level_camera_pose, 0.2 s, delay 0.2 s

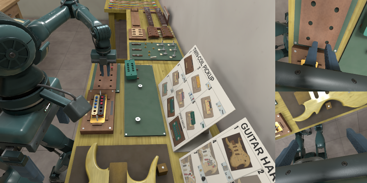R -148 307 177, 0 100 0, -7 0 -100, 110. L -131 533 697, 0 100 -1, 100 0 5, 17. Base. Camera 1471, 3 68 73, 100 -5 0
R463577294500600500493500400110 L467633424500600499600500505017 B500500500

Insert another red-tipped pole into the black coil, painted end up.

L470634449499600500600501505017
